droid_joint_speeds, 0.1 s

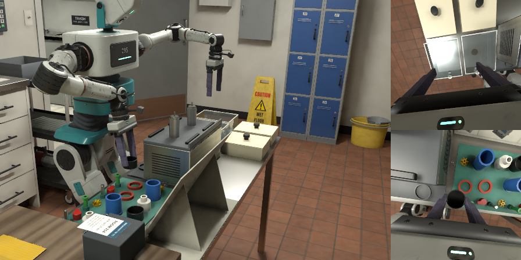R joints 90 64 -121 142 52 -71 87, 304 -238 88, 19 -1 -98, -1 -100 1, 55. L joints 129 74 -128 104 99 -88 25, 413 423 241, 0 0 -100, -2 -100 0, 128. Torso joints 360. Base. Camera 1041 -1440 687, -34 88 -32, 93 37 3

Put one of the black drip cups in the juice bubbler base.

[-0.20, -1.27, 0.16, -0.16, 0.02, -0.33, 1.08, 0.69, 0.01, 0.00, 0.01, 0.00, 0.01, -0.02, 0.00, 0.00, -0.007, 0.000, 0.000, 0.00]
